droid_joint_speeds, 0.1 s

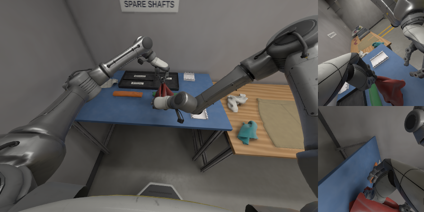R joints 101 38 -128 117 -14 -35 75, 575 34 136, 63 0 -77, 0 100 0, 30, tips 15 27 134, 25 73 135, 6 74 135, -11 74 132. L joints 70 33 -45 79 95 -77 -38, 713 36 226, 0 -4 -100, 0 100 -4, 0, tips 18 -47 132, 26 -53 135, 6 -44 131, -11 -51 131. Torso joints 834. Base. Head 5 48. Camera 136 7 630, 66 6 -75, 9 -100 0

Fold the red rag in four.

[-0.02, -0.04, -0.04, 0.05, -0.11, -0.27, -0.04, 0.71, 0.000, 0.000, 0.000, 0.000, 0.000, 0.000, 0.000, 0.000, 0.000, 0.000, 0.000, 0.000, 0.04, 0.01, 0.02, -0.01, 0.03, -0.03, 0.01, 1.00, 0.000, 0.000, 0.000, 0.000, 0.000, 0.000, 0.000, 0.000, 0.000, 0.000, 0.000, 0.000, -0.002, 0.000, 0.000, 0.00, 0.00, 0.00]
